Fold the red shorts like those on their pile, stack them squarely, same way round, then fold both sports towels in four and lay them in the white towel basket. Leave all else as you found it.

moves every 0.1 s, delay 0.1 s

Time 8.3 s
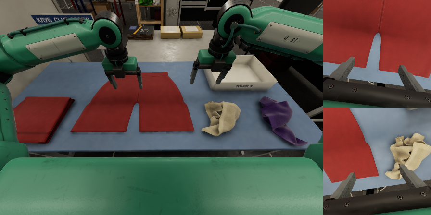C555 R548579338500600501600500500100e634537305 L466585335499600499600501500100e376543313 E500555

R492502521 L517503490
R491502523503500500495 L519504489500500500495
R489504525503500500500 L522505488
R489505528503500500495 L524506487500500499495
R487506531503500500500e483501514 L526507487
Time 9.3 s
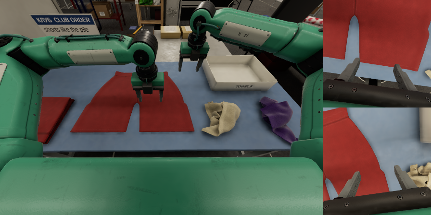C555 R535586369500599510600500500077e617539318 L492593323500600500600500500077e397544326 E500555

R482515539505500500500e473508516 L535514487
R482516538505500500495e471509516 L535514487500500500495
R482517537505500501500e473510514 L534515488
R481517535505500502495 L533516489500500500495
R481519533505499502500 L532517490500500501500
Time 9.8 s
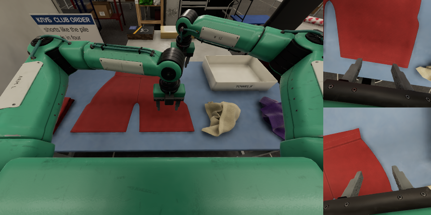C555 R526595390500598518600500500062e603543326 L510601316499600500600501500062e417547332 E500555

R481521531505499501500 L530517492
R481522527505500501500 L528517493500500501500
R482521524504500502500 L525516494
R483521521504500502500 L523515493500500501500e527505501
R484520519504500501497 L521514495500500501497
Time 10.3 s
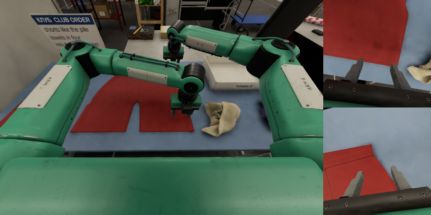C555 R517606405497597524600503501062e590549331 L525610313496600500600504500062e435552335 E500555

R485518516503500501497 L519512496
R487516514503500501500 L516512497
R488515512503500501500 L514511497
R489514510 L513510497500500500500
R491512510502500501500 L512509498
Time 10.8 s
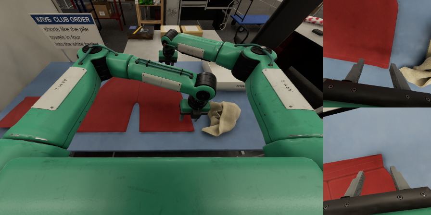C555 R510615413496596529600504501059e581555334 L534617311495600500600505500059e446554335 E500555

R492510508502500501500 L510507498501500501500
R495506504 L506504498
R498502500501499500500 L502501498500500500500
R500499499
hold
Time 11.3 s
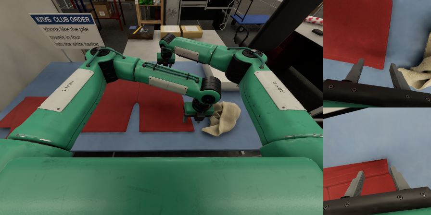C555 R508619416495595531600505502059e576558334 L538619311494600500600506500059e451556334 E500555

hold
hold
R499498498
R499497498 L499498499
hold
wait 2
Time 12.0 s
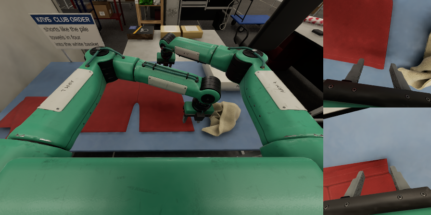C555 R508619416494595531600505502059e576558334 L537619311494600500600506500059e450556334 E500555

R500502499 L499502498
R500505499 L499506498
R501509499500501500500 L498510498
R501510500 L498512498
R501511501 L498513497
R501511500 L498513497
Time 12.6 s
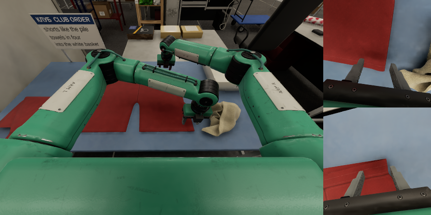C555 R508623416495595531600505502059e576560334 L537623310495600500600505500059e450558334 E500555

R501510500 L498511498
R500507500 L498508498
hold
hold
hold
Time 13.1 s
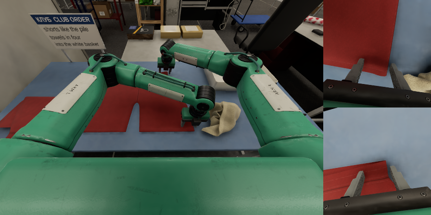C555 R508627417495595531600505502059e575562334 L536628310494600500600506500059e450561334 E500555

R500499499 L500500499
R500501499 L499501499
R500502500 L499502499
R499502500 L499502500
R499502500 L500502500
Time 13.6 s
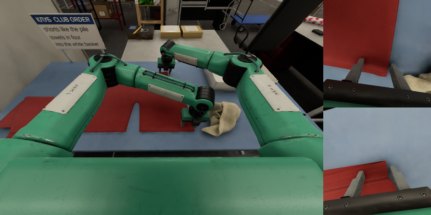C555 R509628417495595531600505502059e575562334 L536629310495600500600505500059e450562334 E500555

R499502500 L500502499
R500502500 L499502499
R500502499 L499502499
R499502499 L499502499
R499503500 L500503499
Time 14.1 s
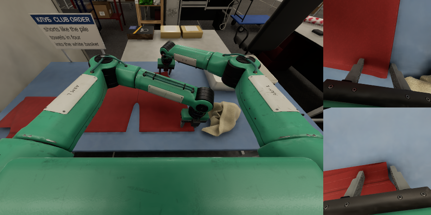C555 R509630418495595531600505502059e575563334 L536630310495600500600505500059e450563334 E500555

L499503499
hold
L499503499500500500500
hold
hold
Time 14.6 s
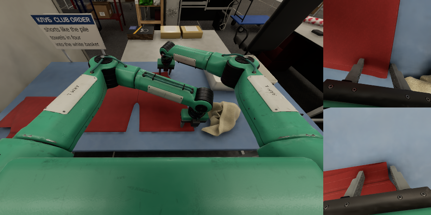C555 R508630418495595531600504501059e574564335 L536631310496600500600504500059e450563335 E500555

R499502500500500501495 L499503499500500501495
R498502500 L498502499
R496502499500500501493 L496502499500500501490
R495501499 L495502499500500500490
R494501499501500500492 L495502499500500500495
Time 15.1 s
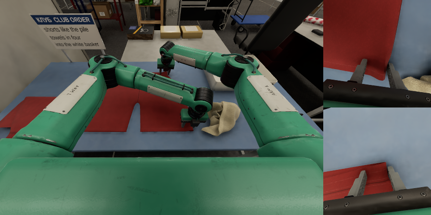C555 R508630418495595530600505501049e573564335 L536631310495600500600505501045e449563334 E500555

R494501499 L495501499
R496501499500500500494 L496501499500500500494
R497502499 L496502499
R498502499500500500494 L496502499500500500494
R497502499 L496502499
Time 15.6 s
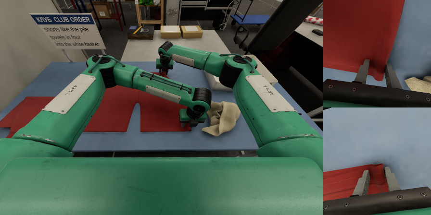C555 R506630418495595531600505501030e572564335 L534631310495600501600505500029e448563334 E500555

R497502499500500500494 L497502499500500500494
R497502499 L496501499
R497502499500500500494 L496502499500500500494
R497502499 L496502499
R497502499500500500494 L497502499500500500493
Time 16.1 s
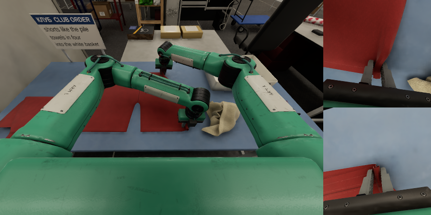C555 R505630418495595531600505501017e571564335 L533630310495600501600505500018e447563335 E500555

R496502499 L496501499
R497502499500500499496 L496502499499500500495
R496502499 L496502499
L496501499500500500495
R497502499 L496502499500500500495
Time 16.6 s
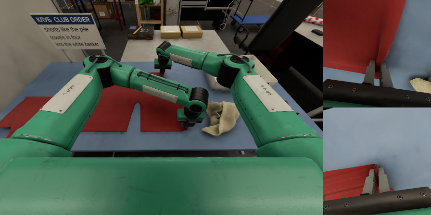C555 R503629418495595531600505501008e570564335 L531630310495600500600505500005e445563335 E500555

R497502499
hold
hold
L498502499500500500490
hold
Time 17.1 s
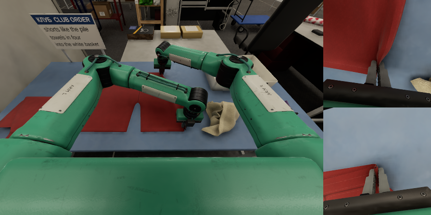C555 R503629418495595531600505501008e569564335 L531630310495600500600505500004e444563335 E500555

hold
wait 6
R499500499 L497498499
R498498499 L495495499
R496496499 L494492499
R496494499 L494490499
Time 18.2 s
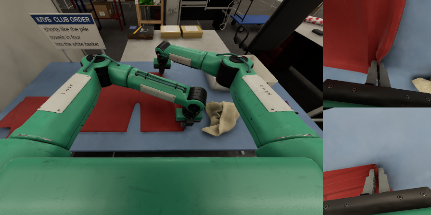C555 R502629418495595531600505501008e569563335 L529629310495600500600505500004e443562335 E500555

R496492499 L494488499
R496492499 L494488499
R496491499500499500500 L492487498
R495491499 L491486498500500499500
R494490499 L490484499
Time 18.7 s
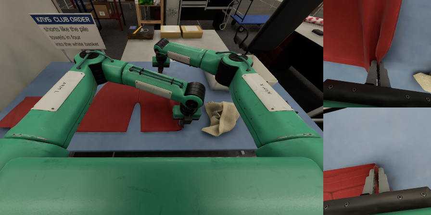C555 R500626418495595531600505502007e567562335 L526623309495600500600505500004e440559335 E500555

R494490498 L488483499
R494489498 L486482499
R493488498500500499500 L486480499
R492487499 L484478499
R491487499 L482477499e481485498
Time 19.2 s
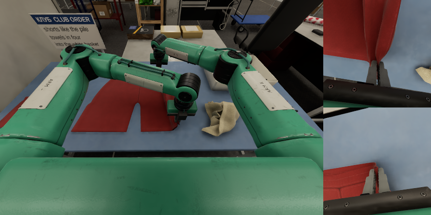C555 R497620418496595531600504502007e565559335 L519614310496600500600504500004e433554335 E500555

R491487499 L480476499500500499500
R491486499501501499500 L479473499
R489485498 L476471498500500499500
R488485498502500499500 L474471498500500499500
R489486499502500499500 L472472499
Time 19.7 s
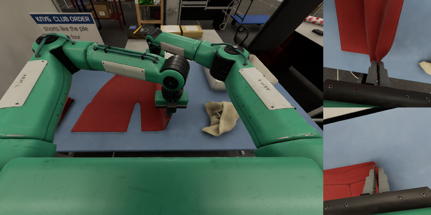C555 R492613417497595531600503501007e560555335 L508600309498600500600502500004e421546333 E500555

R489486499502500498500 L472472499500500499500
R489488498 L473474498
R489488499501501499500 L472477498500500499500
R489490499 L474480499
R490491499501500500500 L475483499
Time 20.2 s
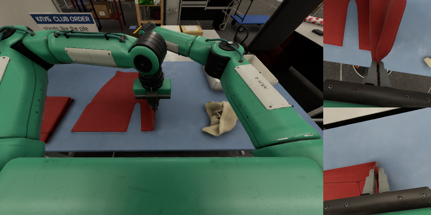C555 R486607418499594534600501501007e554552335 L495588309500600500600500500004e404540328 E500555

R491493498502500500500 L476485499
R492493498 L477487498
R492494498501500500500 L479488498
R493494499 L480489498
R493495499501500500500 L482490499e480496488
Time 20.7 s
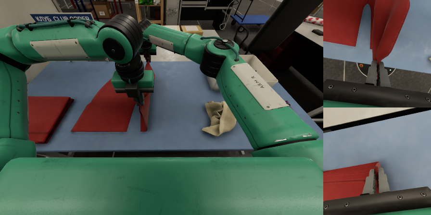C555 R481604417500594535600500500007e549550334 L481580309500600500600500500004e391537321 E500555

R494495499 L483492499
R495496499 L485493499
R496497498501499500500 L486495498
R496497499 L488495499
R497497499501500500500 L489495499
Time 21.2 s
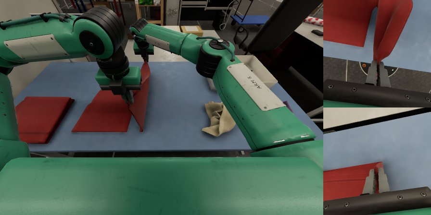C555 R477603417500593536600500501007e545550333 L472577309500600500600500500004e382537315 E500555

R497497499 L489495498
R497498499 L490496498
hold
L499499499
hold
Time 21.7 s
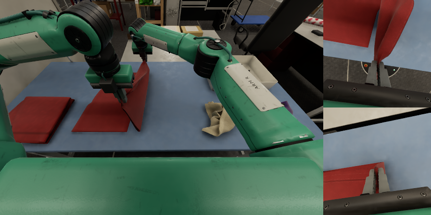C555 R475603418500593537600500501007e543549333 L468576309500600500600500500004e376537311 E500555

hold
R501498498
hold
hold
hold
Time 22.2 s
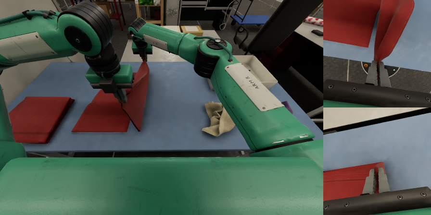C555 R475602418500593537600500501007e543549333 L468576310500600500600500500004e376538311 E500555

hold
R501499499
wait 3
R502499499
L502499498 B500501500
R503499499 L504499498 B500502500
R504499498 L504499499 B500503500
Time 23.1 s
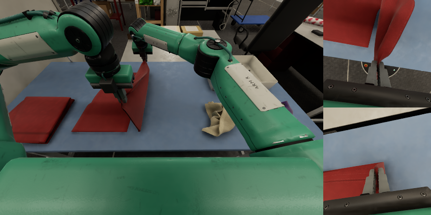C555 R476603418500593537600500501007e543549333 L468576309500600500600500500004e376538311 E500555

R505499498 L504499499 B500503500
R505498499 L505498498 B500504500
R506498499 L506498498 B501505500
R507498498 L507499499 B501506500
R508499499 L507499499 B500507500
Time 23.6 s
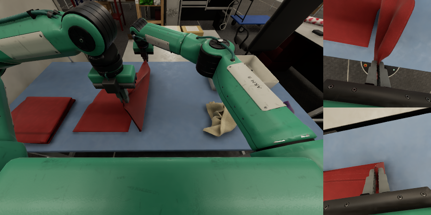C555 R477602418500593537600500501007e545549333 L470576309500600500600500500004e378537313 E500555

R508499499 L508499498 B500507500
R509498498 L509499497 B500508500
R510499498 L510499498 B501508500
R511500499 L511499499 B501510500
R510499498 L511499499 B501510500
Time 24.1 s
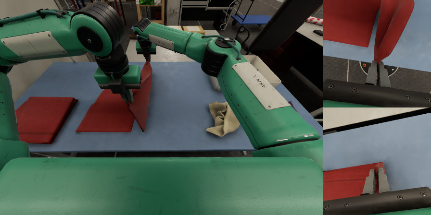C555 R481602417500593537600500501007e550549334 L474576309500600500600500500004e382536316 E500555

R512499499 L511499498 B500511500
R512498498 L511498497 B500511500
R513498498 L513498498 B501512500
R513499498 L513499498 B501513500
R514500499 L514499499 B501513500
